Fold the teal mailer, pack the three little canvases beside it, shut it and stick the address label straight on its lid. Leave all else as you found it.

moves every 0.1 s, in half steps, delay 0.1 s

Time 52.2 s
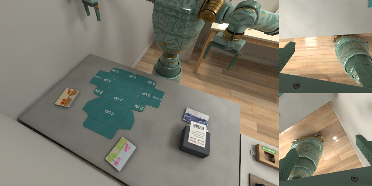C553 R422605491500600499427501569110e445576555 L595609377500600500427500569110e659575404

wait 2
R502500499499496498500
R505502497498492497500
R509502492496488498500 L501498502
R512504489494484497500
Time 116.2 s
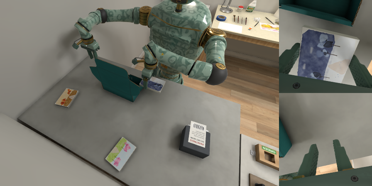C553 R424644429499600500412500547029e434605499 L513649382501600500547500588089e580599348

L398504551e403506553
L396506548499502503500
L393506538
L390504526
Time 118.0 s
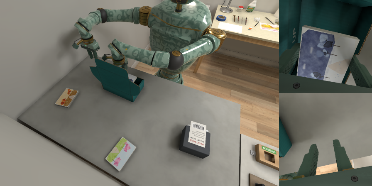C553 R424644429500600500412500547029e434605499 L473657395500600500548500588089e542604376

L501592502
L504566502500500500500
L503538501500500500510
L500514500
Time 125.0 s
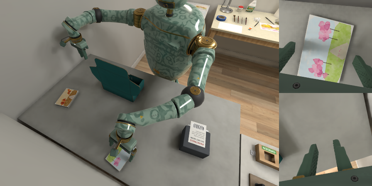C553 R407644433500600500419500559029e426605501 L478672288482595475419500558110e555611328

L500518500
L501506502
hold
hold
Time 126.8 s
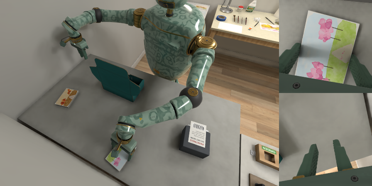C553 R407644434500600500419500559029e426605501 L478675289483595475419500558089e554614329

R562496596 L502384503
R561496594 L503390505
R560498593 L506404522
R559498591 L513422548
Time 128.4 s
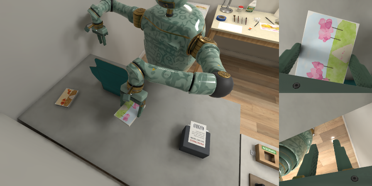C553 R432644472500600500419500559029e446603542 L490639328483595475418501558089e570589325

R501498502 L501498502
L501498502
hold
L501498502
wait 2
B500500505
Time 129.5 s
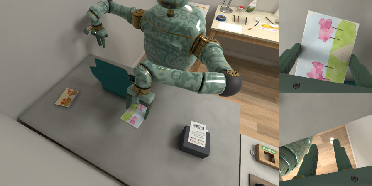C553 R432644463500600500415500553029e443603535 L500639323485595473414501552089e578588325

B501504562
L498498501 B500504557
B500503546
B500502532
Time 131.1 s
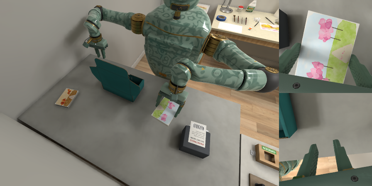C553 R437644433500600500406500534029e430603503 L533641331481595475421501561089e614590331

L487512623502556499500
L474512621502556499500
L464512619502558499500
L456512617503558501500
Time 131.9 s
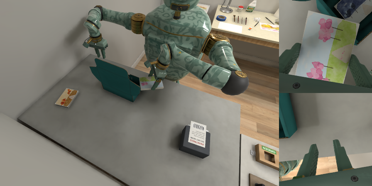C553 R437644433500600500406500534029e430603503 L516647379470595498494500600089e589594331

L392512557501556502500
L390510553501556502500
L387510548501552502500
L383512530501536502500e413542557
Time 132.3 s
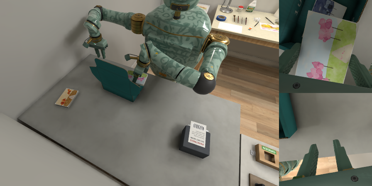C553 R437644433500600500406500534029e430603503 L493649391473596511536500593089e566603338

L390510512499518503500
L432506502499506503500
L478500501
hold
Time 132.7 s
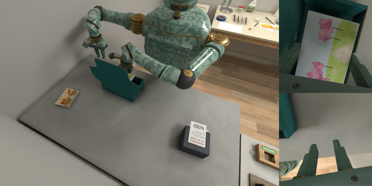C553 R436644433500600500406500534029e430603503 L474651394474595514548500588089e551608350

hold
L500500500
hold
L501500497
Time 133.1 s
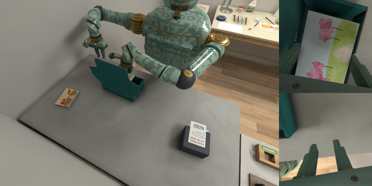C553 R436644433500600500406500534029e430603503 L474651394473595514547500588089e551609350

hold
hold
hold
L501532502
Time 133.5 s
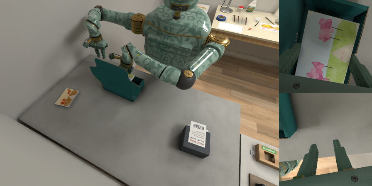C553 R436644433500600500406500534029e430603503 L474651394473595515547500588089e551609350

L501566502
L501580502
L501576502
L503554501
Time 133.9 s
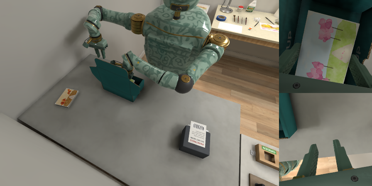C553 R436644433500600500406500534029e430603503 L474665394473595515547500588089e551617350

L503532501501500502510
L503516501
hold
hold
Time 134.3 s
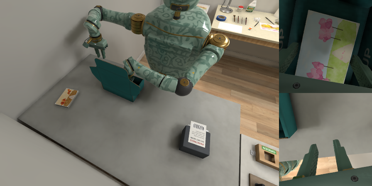C553 R436644433500600500406500534029e430603503 L474672394472595515547500588099e553623351

L500498500
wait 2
R460504479496498500540 L500446500
R417510455490498503540 L501392502
R401512448489498504540 L511378503
R403512447489496504540 L529390502
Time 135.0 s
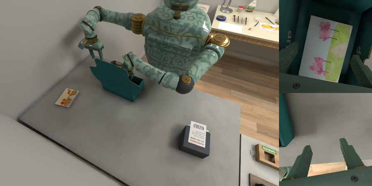C553 R428645428499600497406500533068e429604501 L474660394472595515547500588099e552615349

R404510444487496505536 L570428497
R408510440487496505500 L605468491e571480448
R422510425487496505500 L619492474e590498444
R437510409488498507500 L620498459e606502444
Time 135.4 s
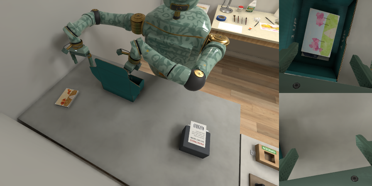C553 R407647416498599488405501530110e425605492 L488644393472595515547500588099e560604342

R451510401488498507500 L617500452e613504452
R459510397487496505500 L617502452e620504459
R461510396487496505500 L617500452e627506472
R460510394488498507500 L611500453
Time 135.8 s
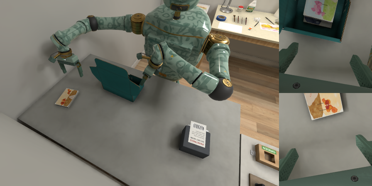C553 R395650395495598480404501528110e422608473 L513644383472595515547500588099e585605331

R460508394488498507500 L571500471
R464508401487496505500 L526502492
R474506439
R491502480
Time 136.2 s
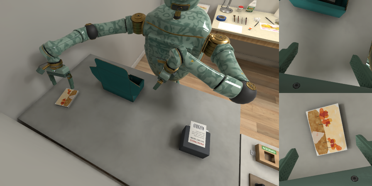C553 R386652373494596472403501525110e424610451 L529644377472595515547500588099e603606329

hold
hold
hold
hold
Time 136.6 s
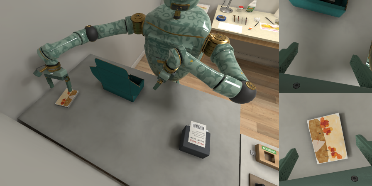C553 R385652370493595470403500525110e425611449 L529644377473595515547500588099e602605329

R500498500
hold
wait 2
R500534500
R499568498500502500500e502524499
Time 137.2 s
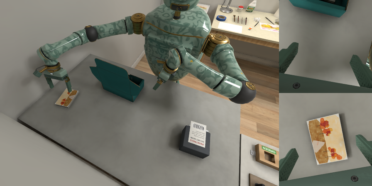C553 R385653370492595470403500525110e425611449 L528644377473595515547500588099e602605329

R500582496e503528498
R498578497
R500558500498500501500
R502538499
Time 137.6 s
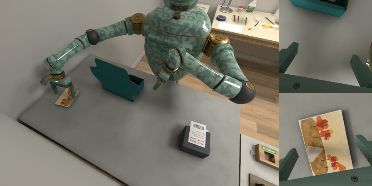C553 R384669369492595471403500526110e425617448 L528644377473595515547500588099e602605329

R501518502
R501506502
hold
hold
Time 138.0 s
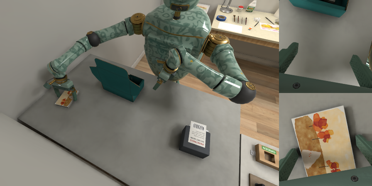C553 R384675369492595470403500526110e426619448 L528644377473595515547500588099e602605329

R500498500500500500473
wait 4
R501498502500500500493
R501498502500500500504
hold
hold
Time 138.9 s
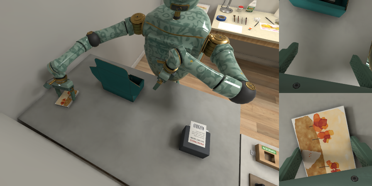C553 R384675369492595470403500526089e426619448 L528644377473595515547500588099e602605329

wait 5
R503496501
hold
R500498500
hold
R500490500
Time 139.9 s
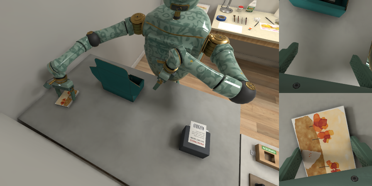C553 R384674369492595470403500526089e426619448 L528644377473595515547500588099e602605329

R501446502
R501400502
R503380501500498500500
R505386509500492500500
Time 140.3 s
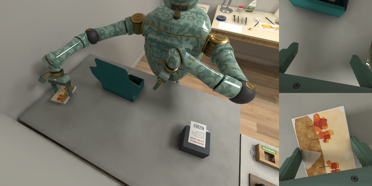C553 R384660369492595470403500526089e425615449 L528644377473595515547500588099e602605329

R516414544500480500500
R530448582502468499500
R539480604501464497500e486492614
R543500611501462497500 L501498502
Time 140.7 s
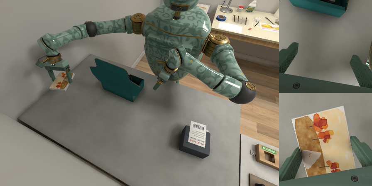C553 R389644381496595469400499509089e422608458 L528644377473595515547500588099e602606329

R548508616501460497500
R548506613501462497500
R556506606502462496500
R569506597502462496500
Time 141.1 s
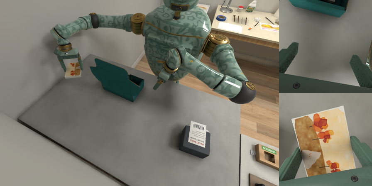C553 R399645405505595469402499481089e424607485 L528644377473595515547500588099e602605329

R591506575501462497500
R611506549501462497500
R619506531501460497500
R619506519501460497500
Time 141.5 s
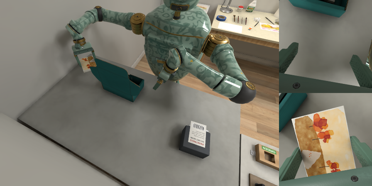C553 R420646419513595472411499454089e430604503 L528644377473595515547500588099e602605329

R619506494501462497500
R616506469501462497500
R610506451501460497500
R608506443501460497500e466522409
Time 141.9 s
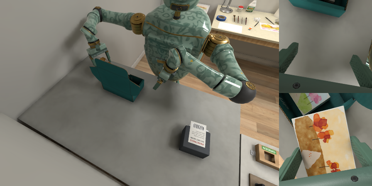C553 R444648415521595478428499431089e429604501 L528644377473595515547500588099e602605329

R606506440499462498500
R603504434500464500500
R591506421500476500500
R572506415497488499500
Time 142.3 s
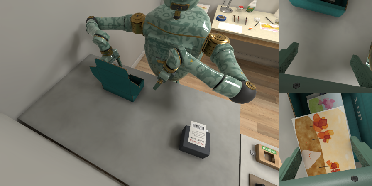C553 R467649401526595485450500414089e422609478 L528644377473595515547500588099e602605329

R543502446
hold
R500498500
hold
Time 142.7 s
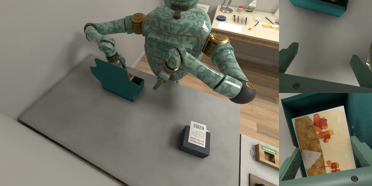C553 R474650392527595485452499412089e423612460 L528644377473595515547500588099e602605329

R500504500
R501528502
R502552503502500499500
R499562503
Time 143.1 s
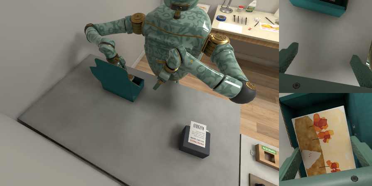C553 R474654392527595485452500412089e423614461 L529644377473595515547500588099e603605329

R499560503
R501546502
R501530502500500500510
R501514502
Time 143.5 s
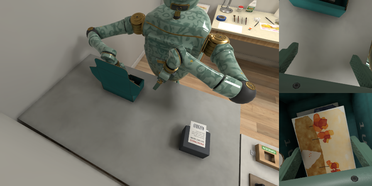C553 R474666392528595486452501412091e424620462 L528644377473595515547500588099e603605329

hold
R501500502
hold
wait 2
R500448500
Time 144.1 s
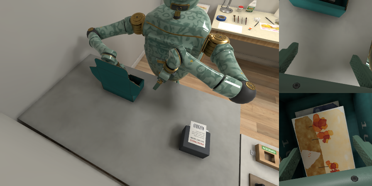C553 R474667392528595486452501412099e424621463 L528644377473595515547500588099e602605329

R498398501
R491388517
R477404536501500502460
R457442566503500505460
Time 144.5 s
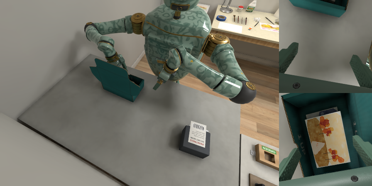C553 R473648394527595486452500412099e422613463 L529644377473595515547500588099e602605329

R443480590507500508460
R438498602509498508467
R442502595510498510500
R463500560508500507500
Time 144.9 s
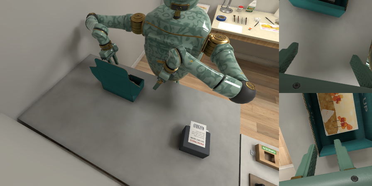C553 R461644413522597490452501412034e423606482 L528644377473595515547500588099e603605329

R488500523
R498500504
hold
hold
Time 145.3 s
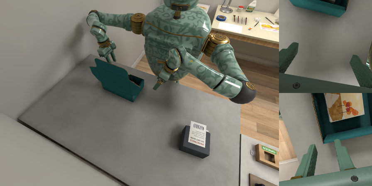C553 R458644418520598493452503412034e425605490 L528644377473595515547500588099e603605329

hold
R501496502 L500496500
R501488502e500492500 L501488502498500501500e504476502
R501476502498500501500e503482501 L501476502e509456508
R501464502e504472502 L503464501e513446511
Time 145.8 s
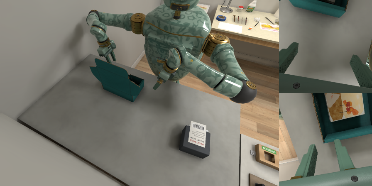C553 R457643418520598493452503412034e425604490 L528643377473595515547500588099e603603329

R502456503e503466498 L504454502e512442514
R501448502e502464496 L501448502e511436515
R502452499e503462498 L500452500e510444513
R500460500e504464500 L500460500e510454513
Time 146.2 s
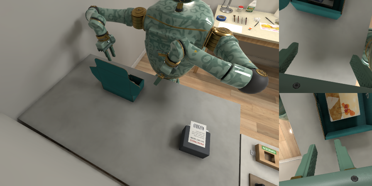C553 R458633419519598492452502412034e426597490 L529633377472595514548501588099e605590332

R500462500e505464501 L502462499e510454513
R501456502e504460500 L500456500e510450513
R501458502e505460501 L501458502e507452512
R500460500e505460501 L501460502e507454512
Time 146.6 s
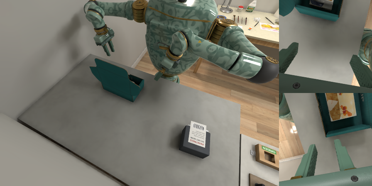C553 R458624419520598492452502412034e427589490 L529624377472595514547500588099e607579334

R500454500e504458500 L500454500e507450512
R501454502e504458500 L500454500e507452512
R501460502e504460500 L503458501e506454510
R500464500e504464500 L500464500e505460509
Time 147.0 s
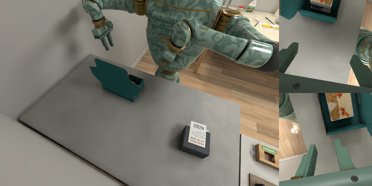C553 R458614419520598492452503412034e428580490 L529614377472595514547500588099e608569337

R502464499e504464500 L500464500e505460509
R502458499e504460500 L500458500e506456510
R500456500e504458500 L500456500e506452510
R500458500e504456500 L500458500e505452509
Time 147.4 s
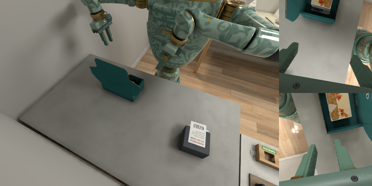C553 R458606419520598492452503412034e429572490 L529606377473595514547500588099e610559339

R500462500e504458500 L500462500e505456509
R500470500e504462502 L502470499e505464509
R500482500e503476501 L502482499e503474505
L500492500
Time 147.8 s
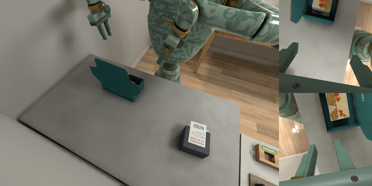C553 R458598418520598492452503412034e430563491 L529598377473595514547500588099e611550341

hold
hold
hold
hold
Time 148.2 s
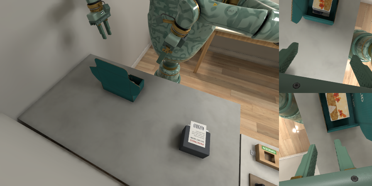C553 R457597418520598492452503412034e430562491 L528597376473595515547500588099e611548341

B496499500
B483497500
B468495500
R504494511500500500500 B459493500
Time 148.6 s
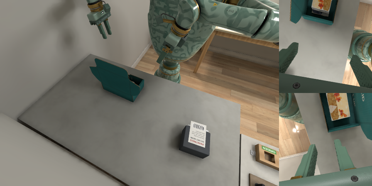C553 R458598420520598493452503412034e431562493 L529598378473595515547500588099e612548344

B459493500
B469495500
B486498500
hold
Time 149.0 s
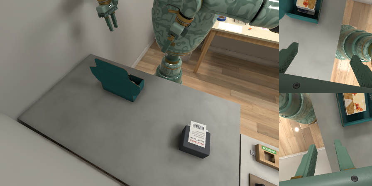C553 R465597438520598492452502412034e437562509 L536596397472595514547501588099e618548360

hold
hold
hold
R503498505
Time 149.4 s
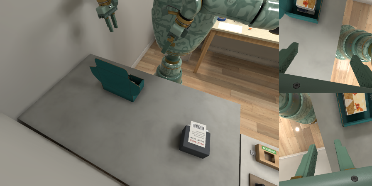C553 R465597437520598493452503412034e437562509 L536597395473595515547500588099e618548360

hold
hold
hold
hold
